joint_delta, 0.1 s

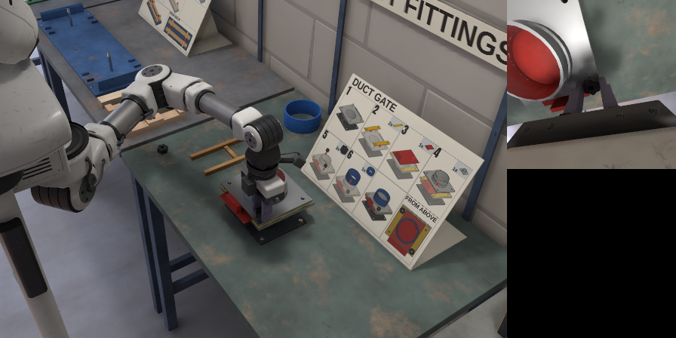R joints -39 92 81 121 83 97 100, 620 -152 102, 0 0 -100, -5 -100 0, 29. Torso joints 629. Base. Camera 88 -928 1030, 42 64 -65, 84 -54 1

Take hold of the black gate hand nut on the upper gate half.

R503474493501518520818492 T505
